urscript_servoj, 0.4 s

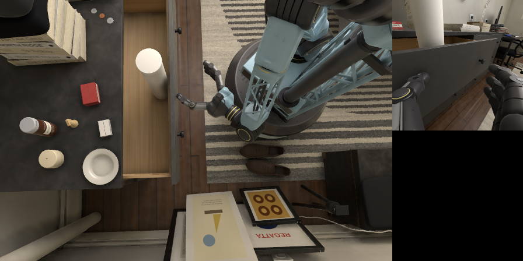R joints -71 27 33 135 98 -97 70, 252 448 727, 98 2 -18, 2 -100 0, 133, tips 0 -79 176, 30 78 178, 0 78 178, -30 78 178. Torso joints 101. Camera 39 676 1698, 8 -10 -99, -73 -68 0
servoj([-1.2359, 0.4739, 0.5842, 2.3478, 1.7110, -1.6995, 1.2270])
rq_move(32)
set_thumb([0.000, -0.079, 0.176])
set_index([0.030, 0.078, 0.178])
set_middle([0.000, 0.078, 0.178])
set_ring([-0.030, 0.078, 0.178])
set_torso([0.101])

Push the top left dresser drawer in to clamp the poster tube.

servoj([-1.1906, 0.5026, 0.5430, 2.2740, 1.6262, -1.6695, 1.1669])
rq_move(25)
set_thumb([0.000, -0.083, 0.175])
